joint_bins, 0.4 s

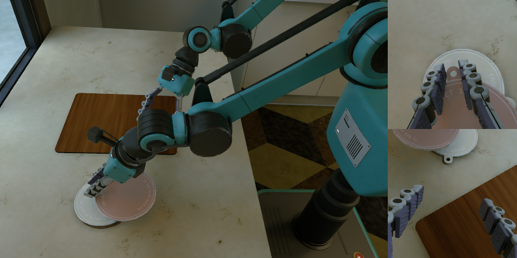R joints -10 51 136 28 60 133, 736 55 109, 42 49 -76, 76 -65 0, 80. L joints 6 65 125 8 54 165, 869 232 73, 59 -6 -81, -11 -99 0, 20. Torso joints 222. Camera 694 650 682, -8 -71 -70, -100 4 8

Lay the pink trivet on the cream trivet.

128 127 128 128 128 128 176 127 163 108 131 127 125 0 128
